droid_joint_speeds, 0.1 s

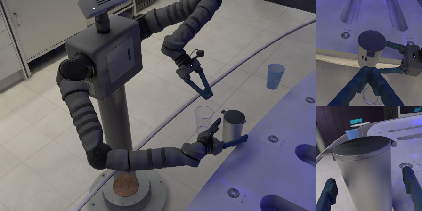R joints 60 32 -64 78 -58 47 -86, 660 11 71, 22 96 -18, 97 -22 0, 122. L joints 118 27 -103 128 -150 95 -109, 533 33 185, 76 -9 -65, -12 -99 0, 0. Camera 989 -936 1063, -45 61 -66, 82 57 -4

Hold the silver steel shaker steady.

[0.02, -0.07, -0.01, -0.05, -0.01, 0.00, 0.00, 0.30, 0.00, 0.00, 0.00, 0.00, 0.00, 0.00, 0.00, 1.00]
